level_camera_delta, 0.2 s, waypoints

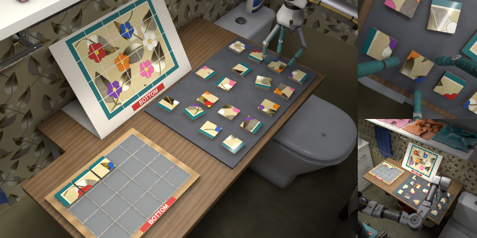R 351 809 1018, -1 100 -1, -78 0 63, 70, tips 0 -41 200, 36 21 200, -36 21 200. Base. Camera 859, 1 74 67, 100 -1 0

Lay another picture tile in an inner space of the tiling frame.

R502502503501500499501t500501500i500500500m500500500 B500500500
